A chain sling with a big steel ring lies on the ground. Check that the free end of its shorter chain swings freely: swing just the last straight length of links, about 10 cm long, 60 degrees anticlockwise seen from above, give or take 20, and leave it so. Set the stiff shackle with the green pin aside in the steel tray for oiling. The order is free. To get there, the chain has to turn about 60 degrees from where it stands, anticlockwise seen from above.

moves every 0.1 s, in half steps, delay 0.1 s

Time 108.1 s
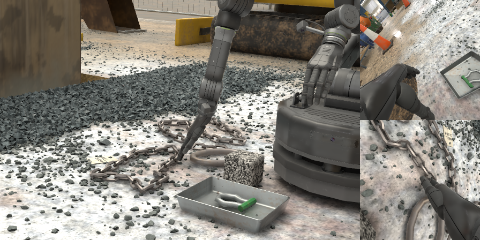C514 R529642696548588504413546517026t555604574i527643597m505647610r483638604l461620589e546514707 L591570601500600500555500584096t515512623i521394624m504394625r487393622l472396602e680522646

Rm499505493r500502497
R501488501m500504494
R508468500r500499500
R513448502m500505493e479456553
R514440500501500501500e476450556
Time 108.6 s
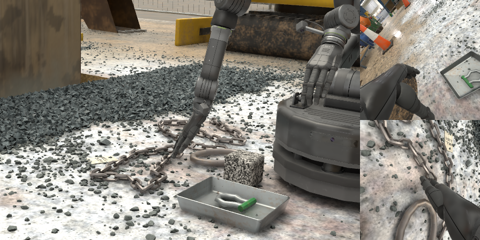C514 R526640699547587511412546512029t555604574i527643597m504653603r483645597l461621588e543512708 L591570601500600500555500584096t515512623i521394624m504394625r487393622l472396602e680522646

R513448499m500503497e482458542
R509470497r500500501
hold
Rm500498502
Rm500497503
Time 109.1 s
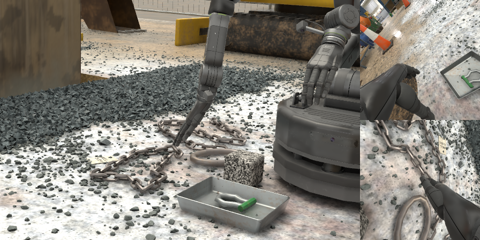C514 R528630699547588512412545512030t555604574i527643597m504656599r483645597l461621588e540503717 L591570601500600500555500584096t515512623i521394624m504394625r487393622l472396602e680522646

hold
R489500486496502501500
R472504466493504504500r500500499
R457506447487508507500
R449508435486510508500
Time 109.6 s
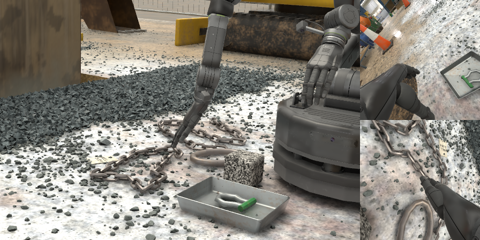C514 R524631694546589508411545512029t555604574i527643597m504653602r483644598l461621588e540504715 L591570601500600500555500584096t515512623i521394624m504394625r487393622l472396602e680522646

R445508431484510507500r500501500
R443508430484510507500
R450512437487510507500
R457516447489508505500
R474528464491504503500
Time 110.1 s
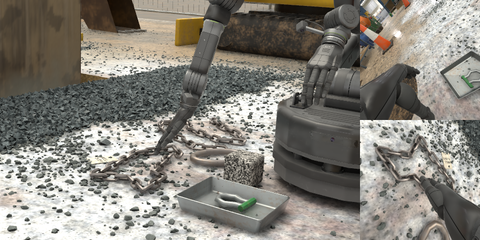C514 R510634676541591492410541515029t555604574i527643597m504653602r483645597l461621588e539510705 L591570601500600500555500584096t515512623i521394624m504394625r487393622l472396602e680522646

R489540483496502501500
R500538494499502499500
R503524497
R506510497500500500500
R516502496i500500499e497500500
